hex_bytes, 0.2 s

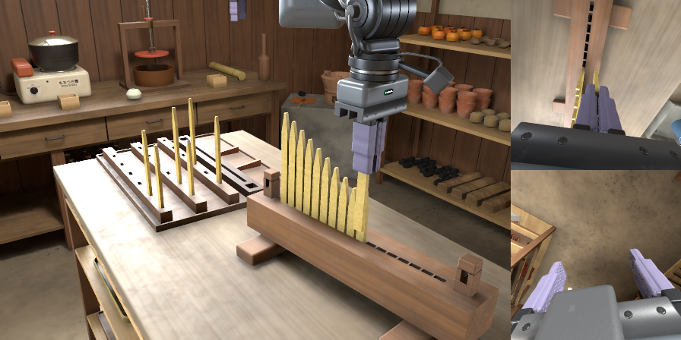R -69 183 2036, 0 100 0, 29 0 96, 94. L 157 258 638, 0 100 0, -78 0 -63, 6. Base. Camera 1376, 0 39 92, 100 1 0

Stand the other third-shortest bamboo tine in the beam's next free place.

80080080080080080000082C7178C57FC7EE7F0FFE800800800
